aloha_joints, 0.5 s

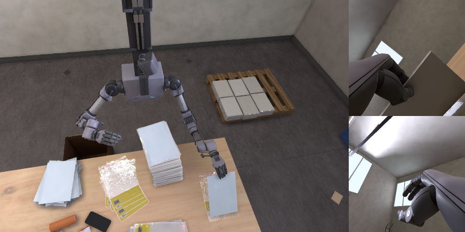R joints 24 45 130 101 -23 1, 502 -184 493, 36 92 -14, 39 -1 92, 32, tips 15 24 124, 23 71 125, 5 70 125, -13 70 121, -33 71 109. L joints 27 19 84 9 -23 -8, 724 435 209, 77 24 -59, -64 16 -75, 0, tips 16 -36 124, 21 -51 126, 5 -50 124, -11 -48 121, -28 -49 109. Torso joints 349. Base. Camera 1175 -42 1608, -57 15 -81, 18 98 6
[0.475, 0.333, 1.461, 0.158, -0.395, -0.133, 0.00, 0.016, -0.036, 0.124, 0.021, -0.051, 0.126, 0.005, -0.050, 0.124, -0.011, -0.048, 0.121, -0.028, -0.049, 0.109, 0.427, 0.787, 2.267, 1.764, -0.401, 0.013, 0.33, 0.015, 0.024, 0.124, 0.023, 0.071, 0.125, 0.005, 0.070, 0.125, -0.013, 0.070, 0.121, -0.033, 0.071, 0.109, 0.349, 0.000, 0.000, 0.000]

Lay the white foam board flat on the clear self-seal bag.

[0.404, 0.332, 1.474, 0.162, -0.367, -0.139, 0.02, 0.016, -0.035, 0.124, 0.021, -0.052, 0.126, 0.005, -0.051, 0.124, -0.011, -0.049, 0.121, -0.028, -0.050, 0.109, 0.427, 0.788, 2.267, 1.766, -0.401, 0.012, 0.33, 0.015, 0.024, 0.124, 0.023, 0.071, 0.125, 0.005, 0.070, 0.125, -0.013, 0.070, 0.121, -0.033, 0.071, 0.110, 0.349, 0.000, 0.000, 0.000]
